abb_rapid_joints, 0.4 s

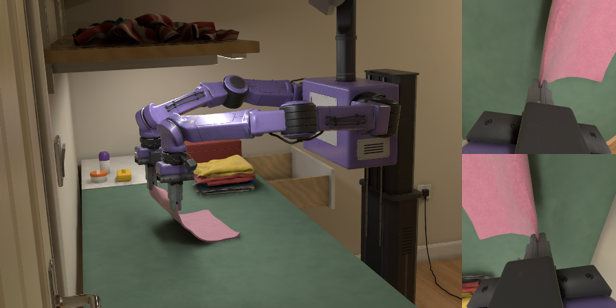R joints 102 -1 50 36 -24 -91 -42, 670 -84 906, 5 0 -100, 99 12 5, 4. L joints 97 21 76 59 -50 -98 -16, 643 149 906, 5 0 -100, -99 -12 -5, 4. Torso joints 704. Base. Camera 920 1683 1398, -27 -94 -22, -96 28 -4
T_ROB_R: MoveAbsJ [102.1,-0.7,50.2,35.8,-24.3,-91.0,-41.9], vmax, fine, tool0;
T_ROB_R: g_MoveTo 4.2;
T_ROB_L: MoveAbsJ [97.2,21.2,75.7,59.4,-50.1,-97.5,-16.5], vmax, fine, tool0;
T_ROB_L: g_MoveTo 4.1;
Set_torso [703.6];
Set_base [0.0,0.0,0.0];

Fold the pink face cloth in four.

T_ROB_R: MoveAbsJ [104.5,1.8,49.7,42.2,-25.6,-87.9,-40.8], vmax, fine, tool0;
T_ROB_R: g_MoveTo 0.0;
T_ROB_L: MoveAbsJ [97.9,22.7,75.1,63.0,-50.7,-96.7,-14.7], vmax, fine, tool0;
T_ROB_L: g_MoveTo 0.0;
